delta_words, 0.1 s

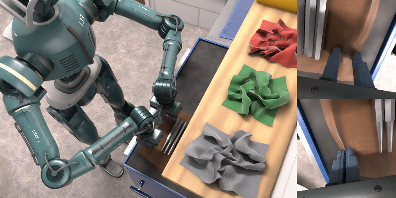R -115 1015 400, 0 100 -1, 87 -1 -49, 2. L -43 1015 506, 0 100 0, -87 0 50, 22. Base. Camera 1417, -10 86 50, 99 12 0

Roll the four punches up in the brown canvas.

R down 4 near 1 tipaway 0 close 2 L right 1 down 5 near 1 tipaway 0 close 1
